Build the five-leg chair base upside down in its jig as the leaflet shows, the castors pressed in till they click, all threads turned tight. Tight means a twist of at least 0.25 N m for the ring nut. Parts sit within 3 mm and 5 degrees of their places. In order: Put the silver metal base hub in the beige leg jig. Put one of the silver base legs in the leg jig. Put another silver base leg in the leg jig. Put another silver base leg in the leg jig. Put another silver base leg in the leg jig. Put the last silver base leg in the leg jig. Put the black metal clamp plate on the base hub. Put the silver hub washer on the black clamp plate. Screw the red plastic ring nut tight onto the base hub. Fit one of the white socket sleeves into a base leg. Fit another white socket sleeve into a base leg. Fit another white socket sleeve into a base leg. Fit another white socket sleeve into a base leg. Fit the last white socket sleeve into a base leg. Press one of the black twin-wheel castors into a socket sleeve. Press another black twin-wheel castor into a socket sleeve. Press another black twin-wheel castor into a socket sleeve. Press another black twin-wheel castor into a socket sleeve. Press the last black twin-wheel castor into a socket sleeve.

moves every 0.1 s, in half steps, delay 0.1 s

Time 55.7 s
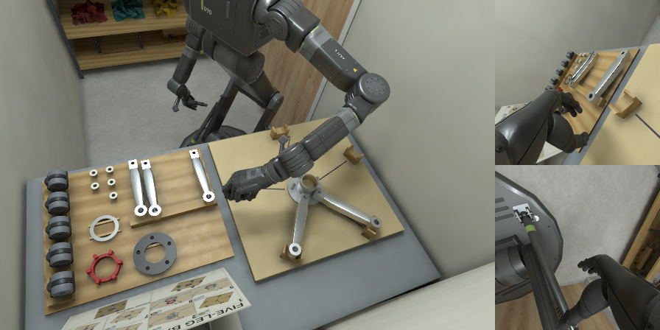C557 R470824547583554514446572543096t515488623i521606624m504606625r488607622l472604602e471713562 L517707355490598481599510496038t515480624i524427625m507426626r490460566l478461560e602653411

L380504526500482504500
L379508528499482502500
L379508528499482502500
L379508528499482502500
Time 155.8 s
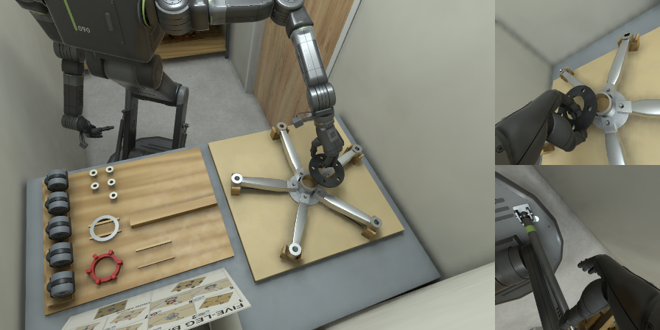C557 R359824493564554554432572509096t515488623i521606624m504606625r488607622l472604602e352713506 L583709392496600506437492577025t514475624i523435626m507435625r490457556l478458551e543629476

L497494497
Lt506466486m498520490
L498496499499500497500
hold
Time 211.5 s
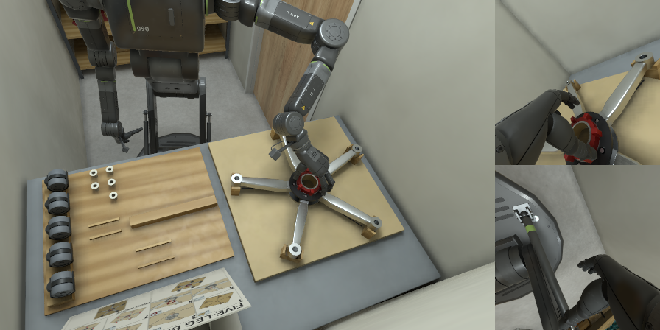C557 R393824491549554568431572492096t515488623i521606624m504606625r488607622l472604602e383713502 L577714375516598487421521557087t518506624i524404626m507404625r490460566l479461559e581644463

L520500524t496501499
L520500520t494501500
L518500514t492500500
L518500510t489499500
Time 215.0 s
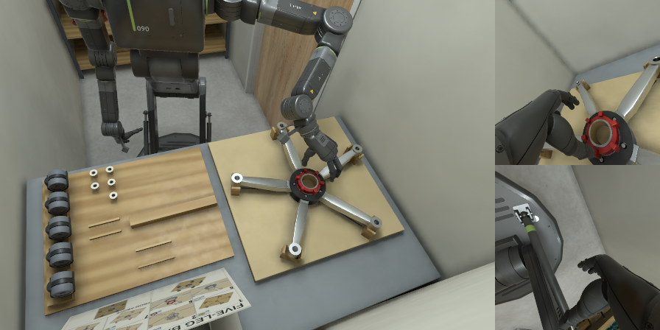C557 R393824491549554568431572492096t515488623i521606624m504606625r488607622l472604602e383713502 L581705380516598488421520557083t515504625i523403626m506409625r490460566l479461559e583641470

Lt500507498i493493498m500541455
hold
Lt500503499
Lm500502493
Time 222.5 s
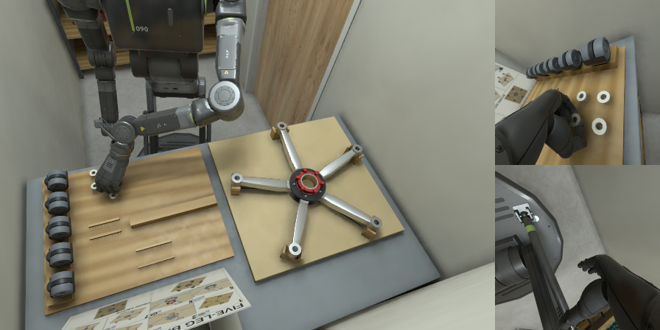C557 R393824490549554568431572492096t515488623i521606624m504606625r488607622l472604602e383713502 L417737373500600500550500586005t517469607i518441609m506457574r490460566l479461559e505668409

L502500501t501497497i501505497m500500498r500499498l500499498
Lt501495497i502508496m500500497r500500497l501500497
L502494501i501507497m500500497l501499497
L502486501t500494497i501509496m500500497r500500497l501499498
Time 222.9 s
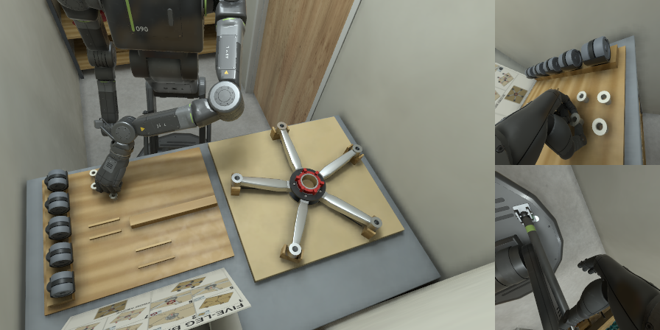C557 R393824490549554568431572492096t515488623i521606624m504606625r488607622l472604602e383713502 L417737372500600500550500586003t518467605i519442608m506457571r491460563l479461556e505667409

L502474501m500500497r500500497l500500498
L504462502m500500497l500500498
L513446501m500500497r499500497l500500498
L531432498503498499500m500500497l500499498e536456487
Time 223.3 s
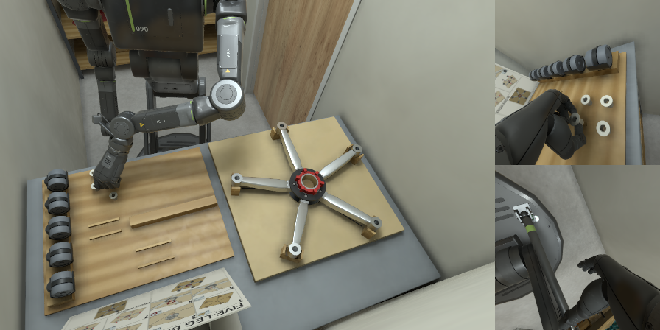C557 R393824490549554568431572492096t515488623i521606624m504606625r488607622l472604602e383713502 L417731373500600500550500586002t518467606i518442608m506457568r491460560l479460554e506665408

L561434500503496499500m500500497r500499497l500499498e559454491
L594452504503496497500e588464503
L617470507503496497500t500495497m500499498l500499499e605472515
L623476508503494497500m500499498r500499499l500499499e607474525
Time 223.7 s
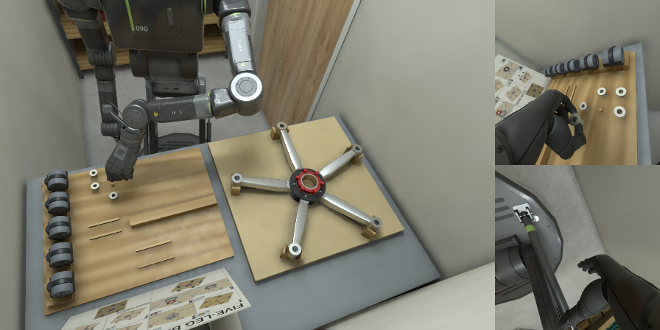C557 R393824491549554568431572492096t515488623i521606624m504606625r488607622l472604602e383713501 L432719374501600501548498588002t518466606i518442608m506457565r490459557l479459552e519657407

L622480510503494497500e606474533
L621480513503496497500e606470542
L619482517503496497500m500499499r499499499
L618482519503494497500
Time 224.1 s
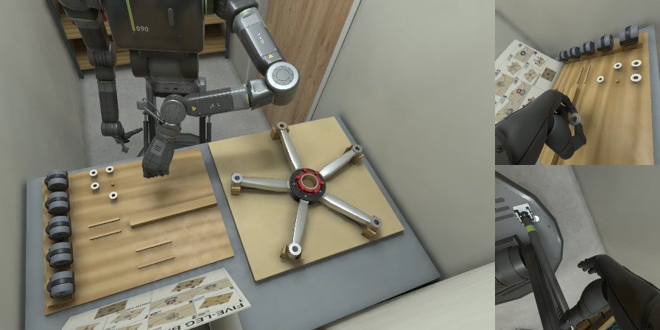C557 R393824490549554568431572492096t515488623i521606624m504606625r488607622l472604602e383713502 L462714377503600503544496590003t518466606i518442608m506455563r490458556l478458551e547650417

L616484524503494497500
L619484528503494497500e587468575
L615484532504494495500
L615486537504494495500
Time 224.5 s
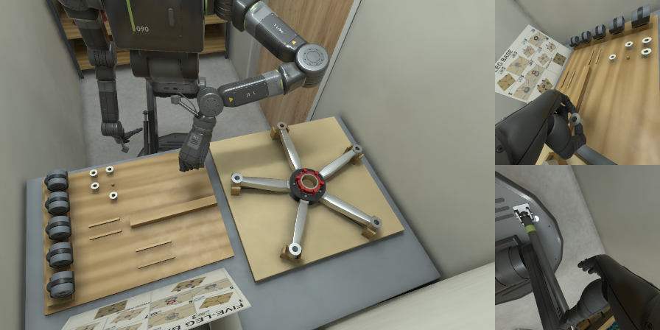C557 R393824490549554568431572492096t515488623i521606624m504606625r488607622l472604602e383713502 L484711383504600505540494591003t518466606i518442608m506455562r490458556l478458551e562646429

L612488542503494497500
L608490547503496497500
L608490552503494497500
L604492556505494498500
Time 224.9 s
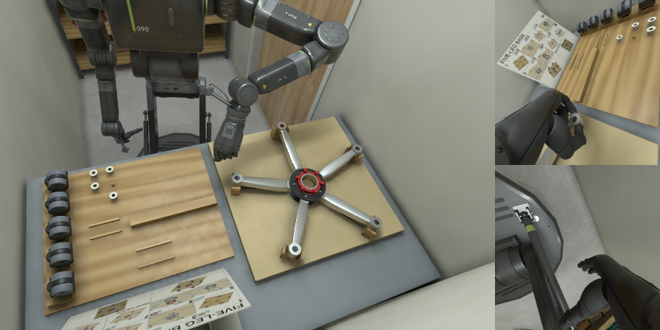C557 R393824491549554568431572492096t515488623i521606624m504606625r488607622l472604602e383713502 L508709393506600507537491593003t518466606i518442608m506455562r490458556l478458551e577641451

L603494560505494498500
L599496563503494497500
L599496569503494497500
L595498572503496497500
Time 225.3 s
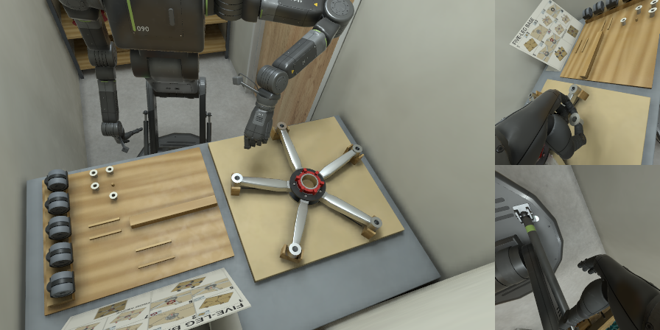C557 R393824491549554568431572492096t515488623i521606624m504606625r488607622l472604602e383713502 L530708407507599509532489594003t518466606i518442608m506455562r490458556l478458551e584637479

L593498571504496495500e487482625
L593498573506494496500e477488623
L584502572505494498500
L576508566
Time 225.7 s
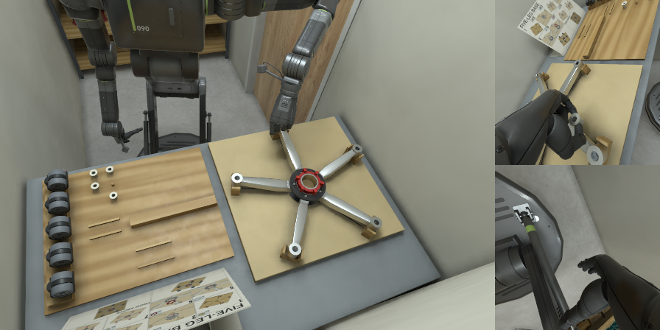C557 R393824491549554568431572492096t515488623i521606624m504606625r488607622l472604602e383713501 L553708425508599513528486595003t518466606i518442608m506455562r490458556l478458551e579633512

L560512552503496499500
L540516533
L520516515
L507508503501500498500
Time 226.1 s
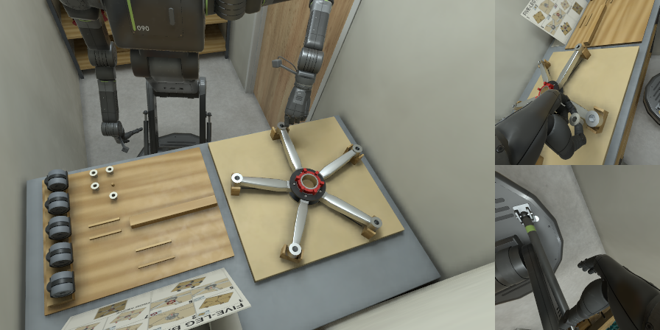C557 R393824491549554568431572492096t515488623i521606624m504606625r488607622l472604602e383713501 L562711434508599514526485595003t518466606i518442608m506455562r490458556l478458551e576630520

L500500500
hold
hold
hold
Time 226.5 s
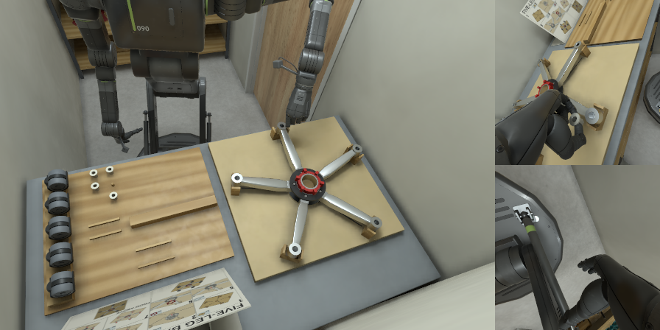C557 R393824491549554568431572492096t515488623i521606624m504606625r488607622l472604602e383713501 L563711434509599514526484595003t518466606i518442608m506455562r490458556l478458551e576630521

hold
L495500496
hold
L494498498
hold
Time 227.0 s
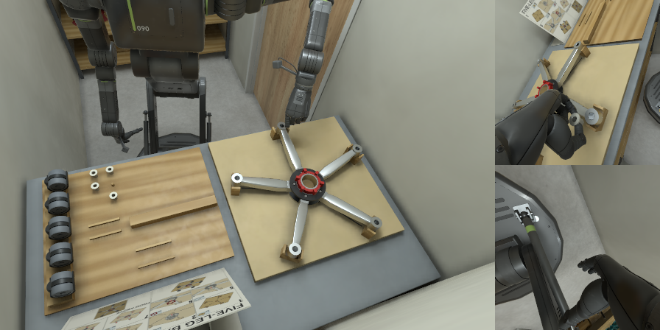C557 R393824491549554568431572492096t515488623i521606624m504606625r488607622l472604602e383713501 L562711434509599514526484595003t518466606i518442608m506455562r490458556l478458551e576630520

hold
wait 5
L492502499501500503500
L484508497502500505500
L479514498503498508500
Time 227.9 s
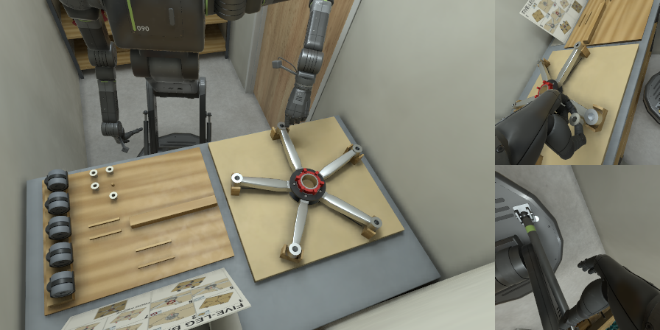C557 R393824491549554568431572492096t515488623i521606624m504606625r488607622l472604602e383713501 L561711434508599514526484595003t518466606i518442608m506455562r490458556l478458551e576630520

L481520498503498508500
L488522497
L494522498499500502500
L499516497
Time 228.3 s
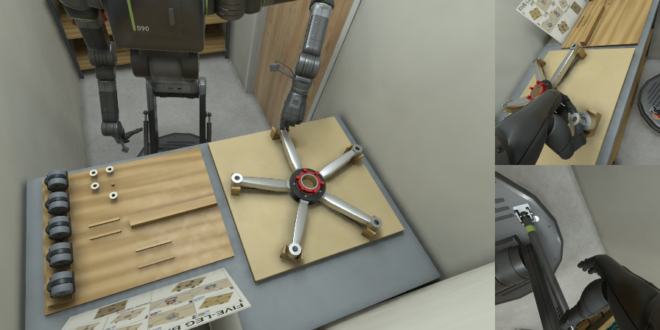C557 R393824491549554568431572492096t515488623i521606624m504606625r488607622l472604602e383713501 L558716434503599516526484595003t518466606i518442608m506455562r490458556l478458551e577631517

L498512499
L498506495e501506498
L497502492e501508498
L498500490
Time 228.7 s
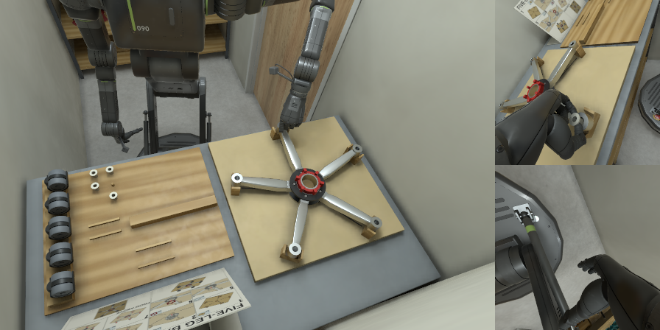C557 R393824491549554568431572492096t515488623i521606624m504606625r488607622l472604602e383713501 L558719434503599515526485595003t518467606i518442608m506455562r490458556l478458551e578631516

L497500492
L496500494489500504500
L497500497477500507500
L499502502473500508500
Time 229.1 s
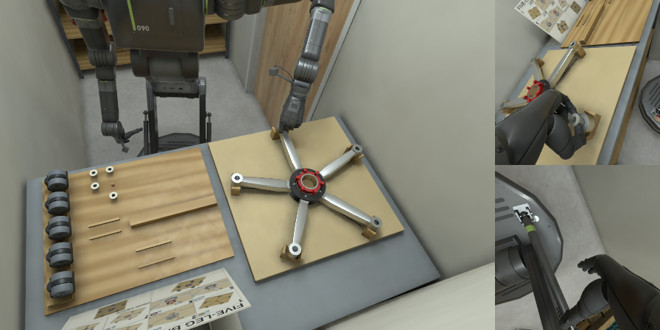C557 R393824491549554568431572492096t515488623i521606624m504606625r488607622l472604602e383713501 L558719433501599510526490596003t518467606i518443608m506455562r490458556l478458551e577631518

L500502504473500506500
L501502503483500504500
hold
L498500499
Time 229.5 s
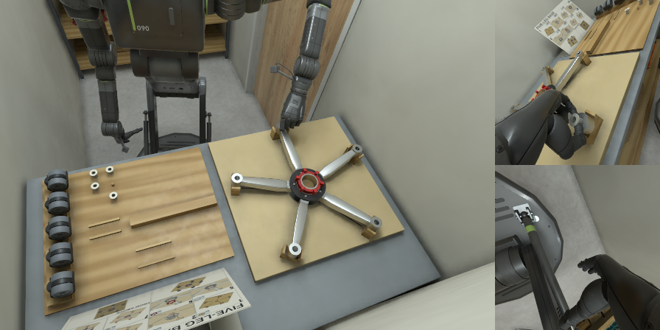C557 R393824491549554568431572492096t515488623i521606624m504606625r488607622l472604602e383713501 L558720433497600495526506596003t518467606i518442608m506455562r490458556l478458551e575631522

hold
hold
Lt499496498i501507496r500499500
Lt500499499i501502499r500499500
Lt500501500i500499500r500501500
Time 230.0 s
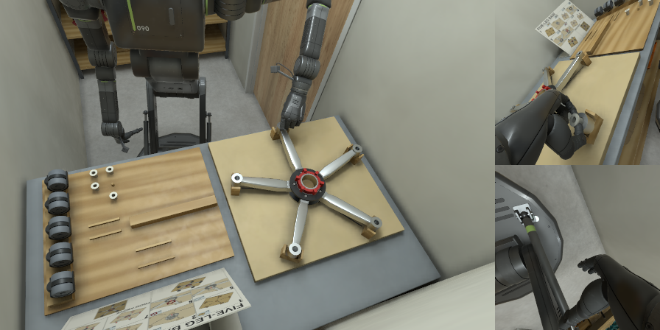C557 R393824491549554568431572492096t515488623i521606624m504606625r488607622l472604602e383713501 L558720433497600495526506596003t518467606i518442608m506455562r490457556l478458551e575631522

Lt500502500i500499500r500501500
Lt500503500i499499500
Lt500503500i499498499
Lt500506501i499493499m500501502r500500501l500501501
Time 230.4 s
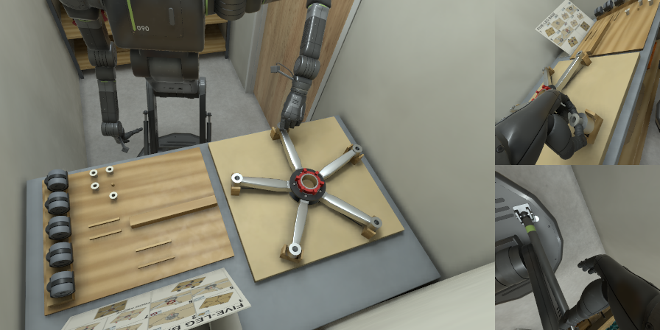C557 R393824491549554568431572492096t515488623i521606624m504606625r488607622l472604602e383713501 L558720433497600495526506596007t518469606i518440608m506455562r490458556l478458551e575631522

Lt499510501i499488500m500501506r500502503l500500503
Lt499510500i499491500r500501506l500501503
Lt498508500m500500506r500501504l501502506
Lt499502500m500500506r500500503
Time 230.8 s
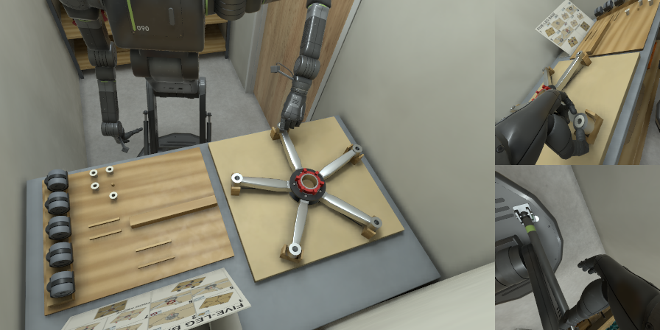C557 R393824491549554568431572492096t515488623i521606624m504606625r488607622l472604602e383713501 L558720433497600495526506596021t517479607i517430608m506456567r490460560l478459554e575631522

Lt500497500m500501505r500500502l500500503
Lr500500502l500500502
Lr500500502
Lm500500501r500500502
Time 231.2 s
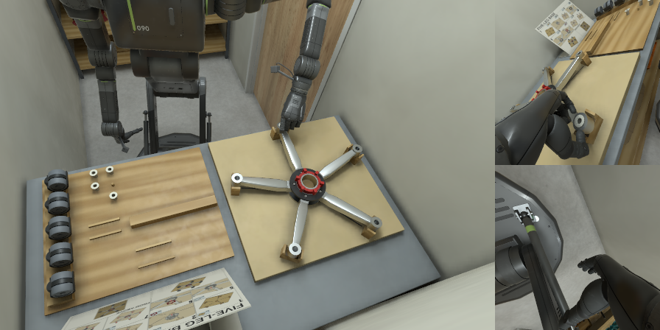C557 R393824491549554568431572492096t515488623i521606624m504606625r488607622l472604602e383713501 L558720433497600495526506596021t516478607i517429607m506457574r490460564l478461559e575631522

L496496498t500502500i500498500r500500502
L496480498t500502500
L493460495e488496523
L478442481e491498516
L455436463502502501500e503504493
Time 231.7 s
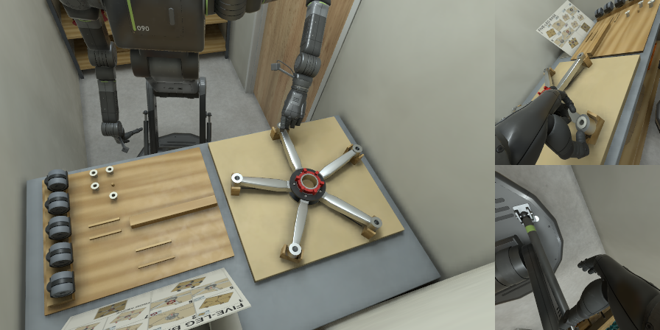C557 R393824491549554568431572492096t515488623i521606624m504606625r488607622l472604602e383713501 L558716433497600495526506596023t516480607i517427608m506457574r490460566l478461559e574630524

L429456443503504499500e524514456
L409480428501506498500e538526418
L399494421500506500500e543532392
L396498424502506501500
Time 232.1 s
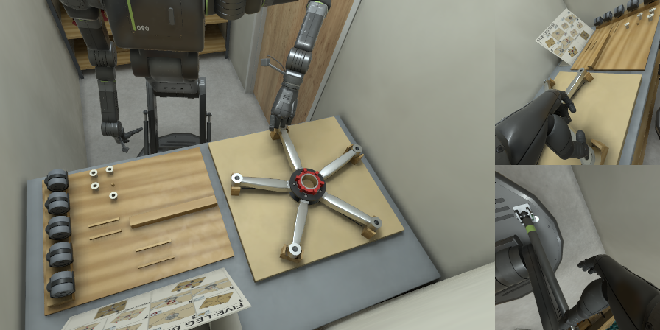C557 R393824491549554568431572492096t515488623i521606624m504606625r488607622l472604602e383713501 L544707423498600496529505596023t516480607i517427608m506457574r490460566l478461559e578633515

L396498428500506500500
L392500431500506500500
L388502436501504498500
L387504438501504498500
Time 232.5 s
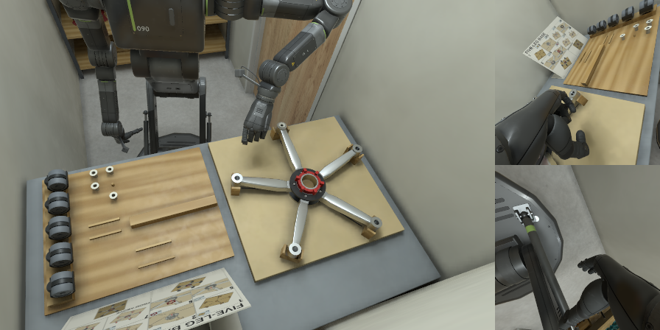C557 R393824490549554568431572492096t515488623i521606624m504606625r488607622l472604602e383713502 L519707406498600497534504594023t516480607i517427608m506457574r490460566l478461559e584637476

L387504444500506500500e461502344
L384506450502506501500e450506354
L382508455500506500500e434514362
L380510461500506500500e421518372
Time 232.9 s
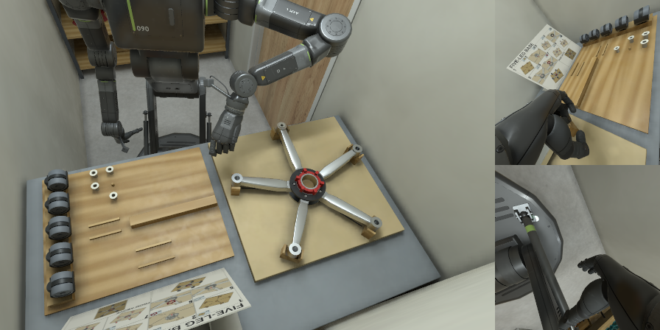C557 R393824491549554568431572492096t515488623i521606624m504606625r488607622l472604602e383713502 L499708395498600498538503593023t516480607i517427608m506457574r490460566l478461559e577638451

L375510465500506500500
L378512471501506498500
L376512479501506498500
L376512483500506500500e393522421
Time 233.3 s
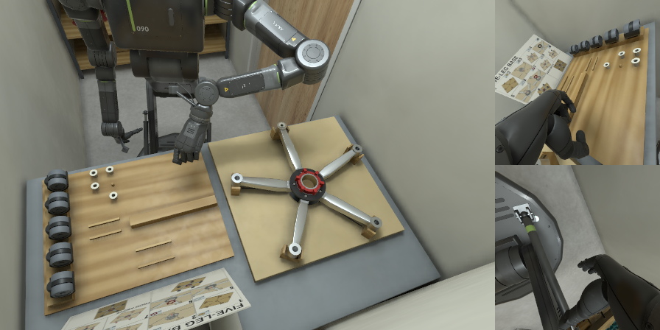C557 R393824490549554568431572492096t515488623i521606624m504606625r488607622l472604602e383713502 L473711388499600499542502591023t516480607i517427608m506457574r490460566l478461559e559643425

L375516487500506500500e388522432
L378516490500506500500e387522444
L377516497500506500500e384524456
L380520500500506500500e385524468
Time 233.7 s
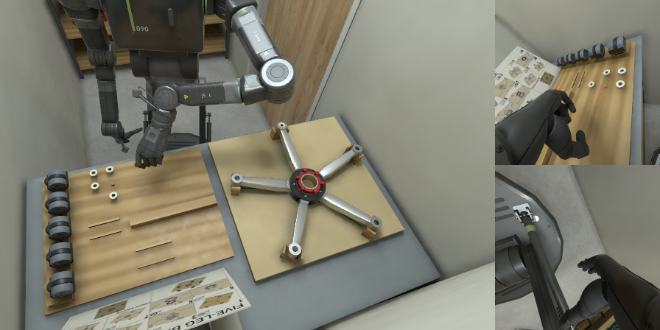C557 R393824490549554568431572492096t515488623i521606624m504606625r488607622l472604602e383713502 L446714385500600499545501589023t516480607i517427608m506457574r490460566l478461559e535648410

L386520501500506500500e391524479
L397520501500506500500e401522487
L419516502500504500500
L445512502500502500500
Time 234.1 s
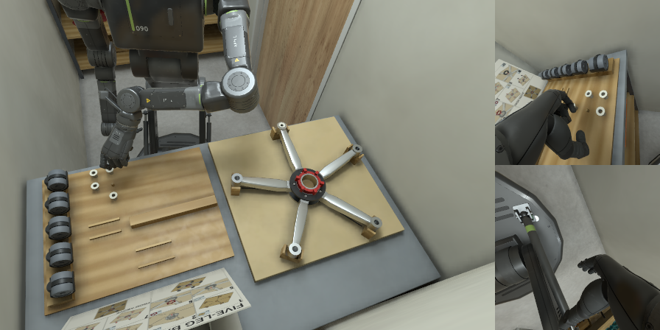C557 R393824490549554568431572492096t515488623i521606624m504606625r488607622l472604602e383713501 L421719385500600500549500587023t516480607i517427608m506457574r490460566l478461559e511652405

L471512501
L494512499
L503510497
L503508497
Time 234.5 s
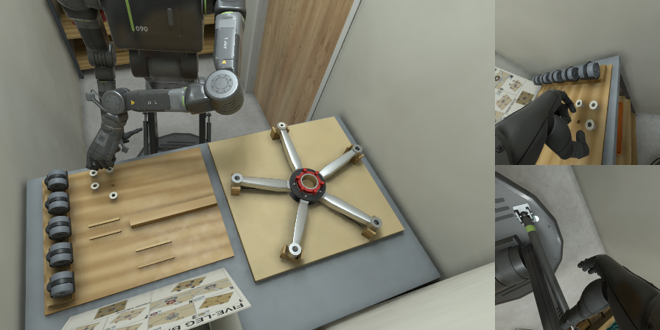C557 R393824490549554568431572492096t515488623i521606624m504606625r488607622l472604602e383713502 L413722385501600500550499587023t516480607i517427608m506457574r490460566l478461559e503656405

L503504499
hold
hold
hold
